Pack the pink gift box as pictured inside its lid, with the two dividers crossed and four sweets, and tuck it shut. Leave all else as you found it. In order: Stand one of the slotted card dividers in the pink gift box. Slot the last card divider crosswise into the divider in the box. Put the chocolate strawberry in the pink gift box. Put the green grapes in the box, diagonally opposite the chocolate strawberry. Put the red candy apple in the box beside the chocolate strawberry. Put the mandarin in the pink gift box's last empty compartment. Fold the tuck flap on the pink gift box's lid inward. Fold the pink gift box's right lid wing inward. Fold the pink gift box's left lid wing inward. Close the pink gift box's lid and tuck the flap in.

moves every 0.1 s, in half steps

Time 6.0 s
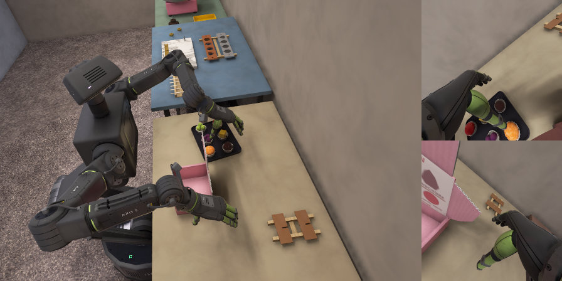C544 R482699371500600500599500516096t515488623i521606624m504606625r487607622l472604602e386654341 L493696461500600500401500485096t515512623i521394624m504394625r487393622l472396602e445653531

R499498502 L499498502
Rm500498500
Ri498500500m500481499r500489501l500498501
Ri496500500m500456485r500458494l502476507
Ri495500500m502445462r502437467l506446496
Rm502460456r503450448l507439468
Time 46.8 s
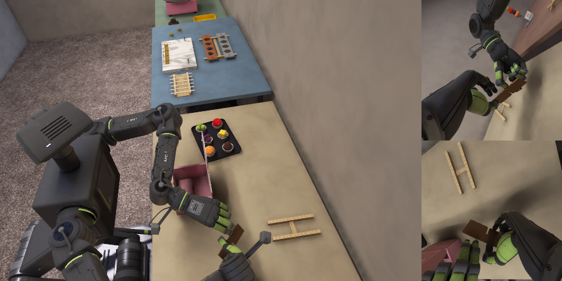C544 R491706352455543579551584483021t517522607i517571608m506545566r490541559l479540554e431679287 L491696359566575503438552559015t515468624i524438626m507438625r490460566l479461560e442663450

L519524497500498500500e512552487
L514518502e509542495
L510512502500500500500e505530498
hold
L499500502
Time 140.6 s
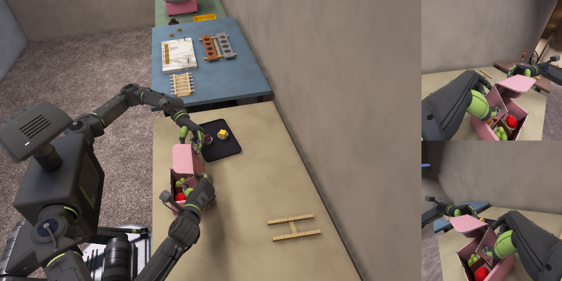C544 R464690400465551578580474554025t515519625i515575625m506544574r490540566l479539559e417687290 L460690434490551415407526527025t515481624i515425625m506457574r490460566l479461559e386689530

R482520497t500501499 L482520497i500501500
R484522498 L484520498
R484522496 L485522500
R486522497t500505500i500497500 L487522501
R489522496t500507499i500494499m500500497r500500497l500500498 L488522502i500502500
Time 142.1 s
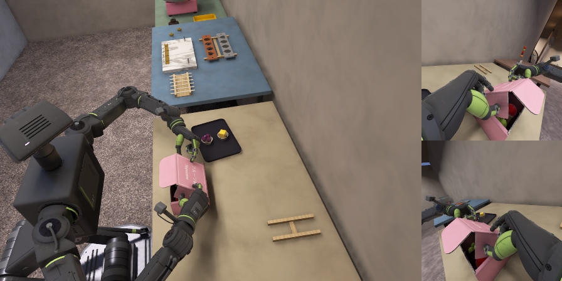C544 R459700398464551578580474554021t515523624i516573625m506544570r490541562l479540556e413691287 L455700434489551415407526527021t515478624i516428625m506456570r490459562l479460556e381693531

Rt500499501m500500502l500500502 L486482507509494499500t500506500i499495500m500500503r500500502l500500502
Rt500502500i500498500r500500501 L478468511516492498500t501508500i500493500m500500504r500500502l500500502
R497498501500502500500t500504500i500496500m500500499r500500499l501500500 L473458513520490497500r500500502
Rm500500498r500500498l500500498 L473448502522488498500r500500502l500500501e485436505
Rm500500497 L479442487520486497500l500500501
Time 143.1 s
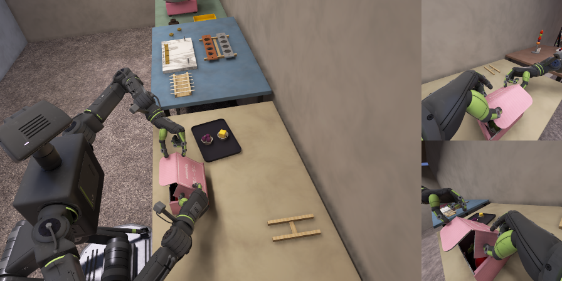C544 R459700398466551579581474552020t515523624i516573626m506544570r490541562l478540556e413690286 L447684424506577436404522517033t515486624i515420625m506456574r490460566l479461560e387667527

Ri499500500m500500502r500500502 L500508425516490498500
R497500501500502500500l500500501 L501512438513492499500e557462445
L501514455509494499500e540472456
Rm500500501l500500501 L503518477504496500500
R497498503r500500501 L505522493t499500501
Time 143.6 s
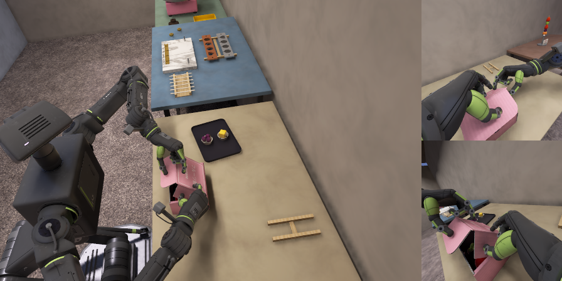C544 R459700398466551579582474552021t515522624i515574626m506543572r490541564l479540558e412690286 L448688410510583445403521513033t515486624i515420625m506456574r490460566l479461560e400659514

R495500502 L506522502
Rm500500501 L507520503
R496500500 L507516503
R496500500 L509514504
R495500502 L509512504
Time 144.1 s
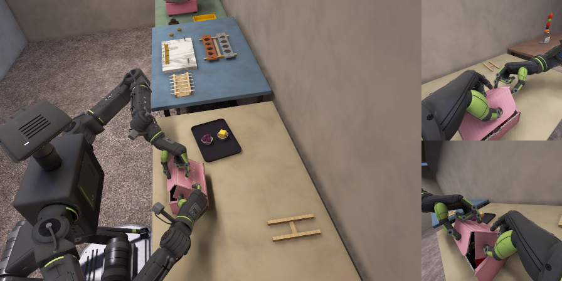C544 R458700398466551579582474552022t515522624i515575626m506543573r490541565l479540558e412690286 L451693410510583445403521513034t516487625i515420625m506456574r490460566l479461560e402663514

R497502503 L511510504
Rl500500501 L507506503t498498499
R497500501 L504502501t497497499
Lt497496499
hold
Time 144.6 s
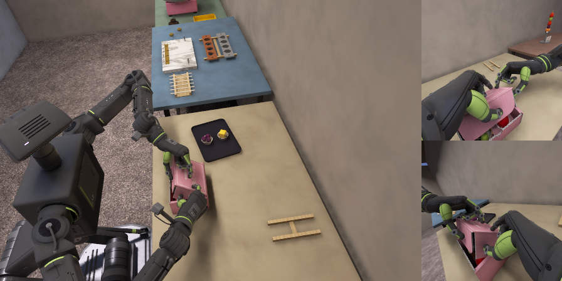C544 R458701398466551579582474551022t515522624i515575626m506543573r490541565l478540559e412691286 L452695410510583445403521513035t516488624i515420625m506456574r490460566l479461560e402664514

Rt500498501m500500501r500499501 Lt497495500
hold
Rt500495500i500500499m500500501 L499500502t497495500
R497500503497500501500i501500500 L499504504
R495502502497502501500i501500500 L496506505t498495500
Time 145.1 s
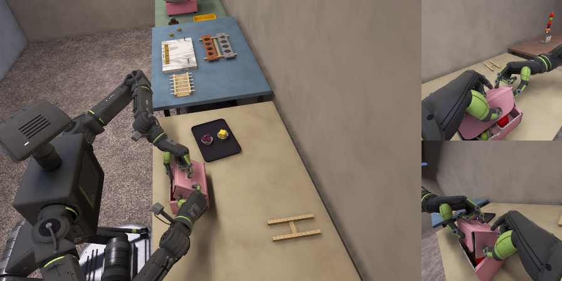C544 R458701398466551579582474552027t515518624i515576625m506543574r490540566l478540559e412690286 L452695410510583445403521513033t515487624i515420625m506456574r490460566l479461560e402664514

R493504501 L494512504500502500500
R491506501 L492516503
R491508501 L492518503
R491508501 L492518503
R492508503 L490518503
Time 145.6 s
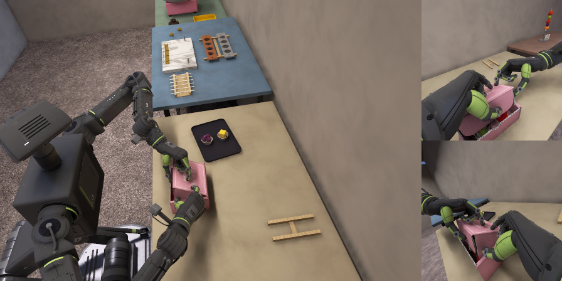C544 R456703397467552579582475551029t515517624i515578626m506543574r490540566l478540559e410690285 L450699410510583445403520514032t515485625i515420625m506456574r490460566l479461560e402667515

R492508503i500497499 L488516502t497498499
R493506501 L479504504
L470494505e490494509
Ri499496500 L466494504t499498500r500499500e489492511
R498496499 L469502502t502502500e493498506
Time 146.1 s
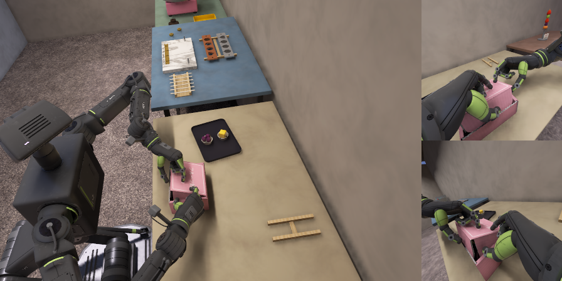C544 R455704398467552579582475551027t515517624i515576625m506543574r490540566l478540559e410691285 L444701411510583445403521514030t513483624i515420625m506456574r490460566l479461560e401667517

R500488494 L478514502e497504503
R502478486i500501500 L485522500t502502500
R503470475 L489526500
R504466469i500502500 L490526498i500502500
R504464463 L494526500
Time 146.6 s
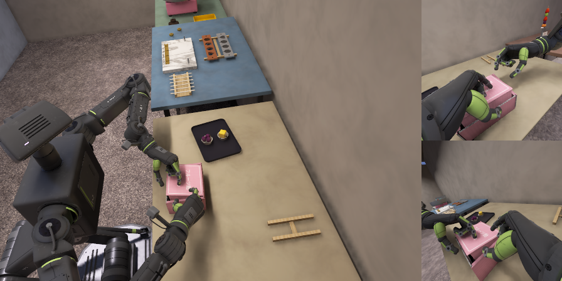C544 R456699392467552579582475551027t515517624i515576625m506543574r490540566l478540559e407689283 L441706411510583445403521514033t515486624i515419625m506456574r490459566l479461560e401670517

R504464458 L494526500500502500500i500503500
R505464457 L496522500r500501500
R503466460 L498516499
R504472469 L498504499i500503501
R502480479 L499490502i500504501
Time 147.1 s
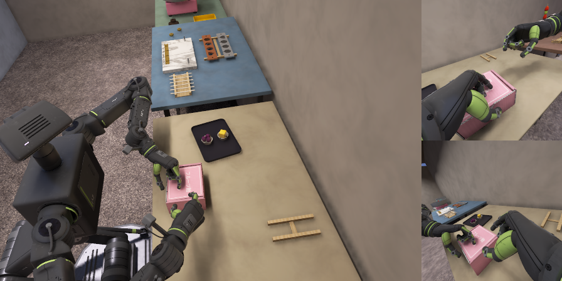C544 R457690381467552579582475551028t515517624i515576625m506543574r490540566l478540559e401687280 L440710411510583445403521514033t515486624i515419625m506456574r490460566l479461560e402674518

L500468504
L506446513i500500499
L513434531i500498499e464458520
L520428547e450458527
L524428553
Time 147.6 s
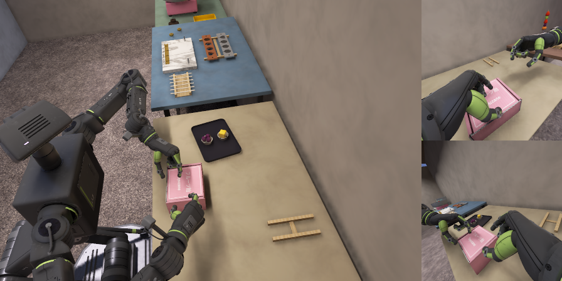C544 R458689380467552579582475551028t515517624i515576625m506543574r490540566l478540559e400687279 L443697417510583445403521514032t515486624i515421625m506456574r490460566l479461560e394665521

R499498502 L523436550
L516454535
L508476518
L503490508
L499496504
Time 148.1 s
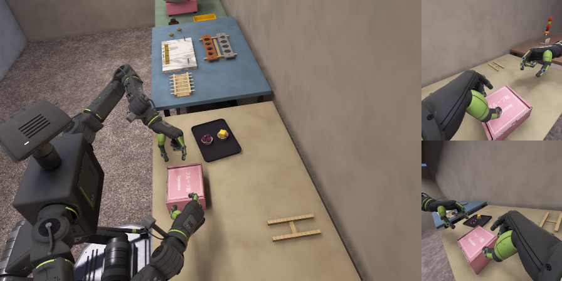C544 R458689380467552579582475551028t515517624i515576625m506543574r490540566l478540559e400687279 L447687424510583445403521515032t515486624i515421625m506456574r490460566l479461560e388663525

hold
hold
hold
hold
L500500500
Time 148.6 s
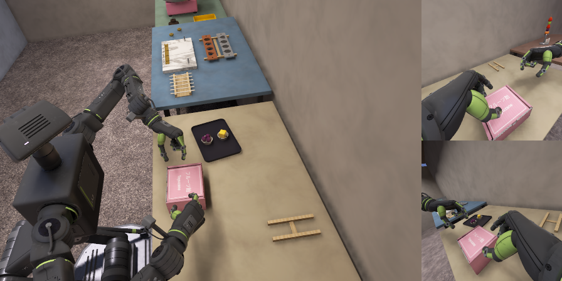C544 R458689380467552579582475551028t515517624i515576625m506543574r490540566l478540559e401687279 L447687425510583445403521514032t515486624i515421625m506456574r490460566l479461560e388663525

R499498502
L499500502
hold
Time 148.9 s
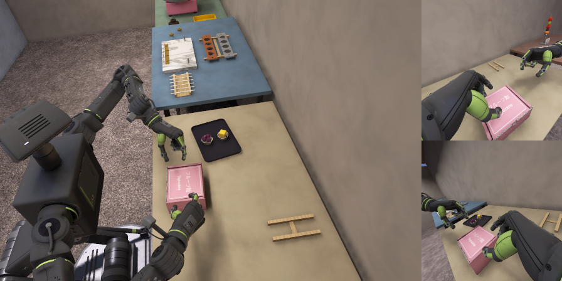C544 R458689380467552579582475551028t515517624i515576625m506543574r490540566l478540559e401687279 L447687424510583445403521514032t515486624i515421625m506456574r490460566l479461560e388663525

R499498502
hold
hold
hold
hold
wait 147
done
